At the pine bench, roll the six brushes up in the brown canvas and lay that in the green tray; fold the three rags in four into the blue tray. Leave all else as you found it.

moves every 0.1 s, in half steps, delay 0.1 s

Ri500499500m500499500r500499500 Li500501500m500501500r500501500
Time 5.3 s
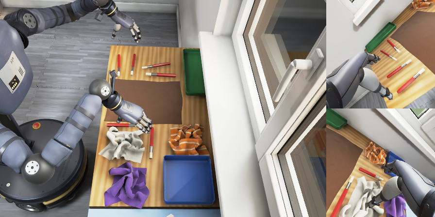C553 R482738408500600500599500486096t515488623i521606624m504606625r487607622l472604602e414714348 L465734526500600500401500514096t515512623i521394624m504394625r487393622l472396602e394735571

hold
R504502500t500501500i500498501 L498504498t500499500i500502501
R508506501500498500500t500503501i500497501r500498500l500498501 L496508496500498500500t500497501i500503501r500502500l500502501
R510510501t500510503i500494502m500496500r500495500l500496502 L493510493500496500500t500490503i500506502m500504500r500505500l500504502
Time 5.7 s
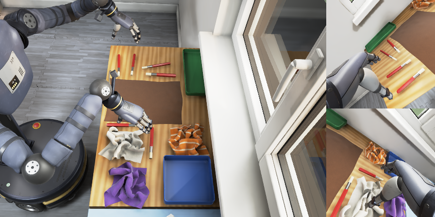C553 R483738408500600500599500486096t515489623i521604625m504606625r487606622l472604602e414714348 L465735525500600500401500514096t515511623i521396625m504395625r487394622l472396602e394735572

R514510500500498500500t500505501i500498501m500499500r500496500 L493512491500494500500t500495501i500502501m500501500
R516510500500496500500t500509502i500496501m500499500r500495500l500496502 L493516491500494500500t500491502i500504501m500501500r500505500l500504502
R516512500500496500500t500501499i500498499m500496500l500501500 L491516493500494500500t500499499i500503499m500504500l500499500
R516512500500496500500t500501499i500499499m500495500r500497500l500501500 L491516493500494500500t500499499i500501499m500505500r500503500l500499500
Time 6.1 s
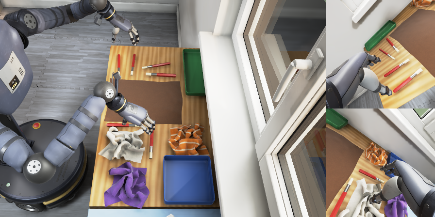C553 R486740408500600500599500489088t515497625i521598627m504604625r488600622l472599605e414715349 L463738524500600500400500509089t515503625i521402627m504397625r488400622l472401605e392736571

R516510502t500500499i500503498m500495500r500496500l501500500 L491516491500494500500t500500499m500505500r500504500l501500500
R516510500500498498500t500502500i500504498m500495500l501497501 L493514491500496500500t500498499i500502499m500505500r500504500l501503501
R516512500500496498500t500504500i500498498m500495500r500495500l500497501 L493516491500496500500t500496500i500505500m500505500r500505500l500503501
R516512500500496500500t500504500m500495500l500495503 L491516491500494500500t500496500i500506500m500505500r500504500l500505503
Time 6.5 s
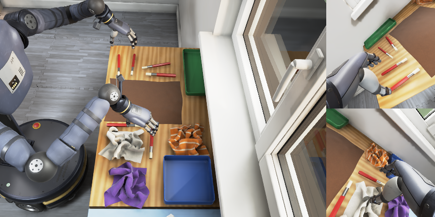C553 R490743409500600500600500491082t515499625i521595627m504597625r488595622l473599605e415716350 L462741522500600500400500505083t515501624i521404625m504403625r488405622l473401605e391738571

R516512500500496500500t500504500i500509498m500495500r500495500l500494503 L491516491500494500500t500496500i500505500m500505500r500504500l500506503
R516512502t500503500i500506499m500498500r500497500 L491516491500494500500t500494500m500501500r500505500l500507503
R514512500500498500500t500514500i500494500m500496500l500496502 L493516491500494500500t500483500i500508501m500504500l500506502
R516510500500496500500t500503500i500496500m500496500r500496500 L493516491500494500500t500496500i500504500m500504500r500504500l500504501
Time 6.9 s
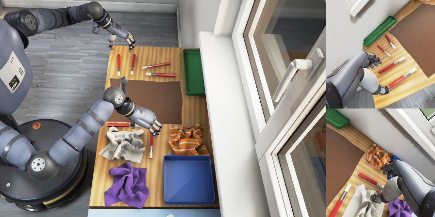C553 R493746409500600500600500494077t515503625i521599626m504592625r488591622l472593608e416717352 L460745520500600500400500501071t515495624i521410625m504408625r488410622l472409608e390740571

R516510500t500503500i500495499m500495500r500495500l500495501 L491516491500494500500t500498500i500505500m500505500r500504500l500504501
R516512500500496500500t500500499i500495499m500495500r500495500l500495501 L491516491500496500500m500505500r500504500
R516512502t500503500i500491499m500495500r500495500l500496500 L491514491500496500500t500498500i500504500m500505500r500505500l500504500
R516512500500496500500t500504500i500491499m500495500r500495500l500500499 L493514491500494500500i500504500m500505500r500504500l500504500
